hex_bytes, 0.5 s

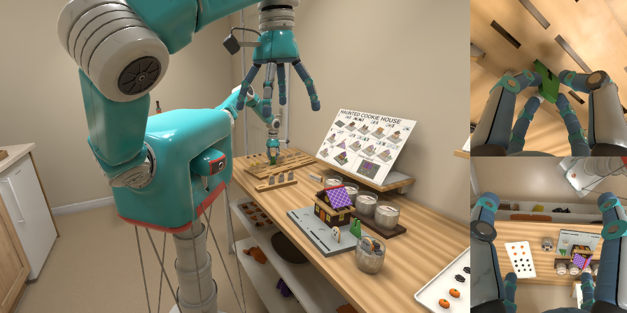R 75 67 473, 0 100 0, 35 0 94, 126, tips 0 -73 123, 72 0 123, 0 72 123, -72 0 123. L 213 528 1440, 0 100 0, 51 0 -86, 35, tips 0 24 123, 19 0 125, 0 -25 123, -18 0 125. Base. Camera 598, -2 33 94, 100 5 0

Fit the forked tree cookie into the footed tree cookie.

8008008008008008000008008008008008008008008008008008008008027F7549800800800B7A800800800800800800800800800800800800800800800
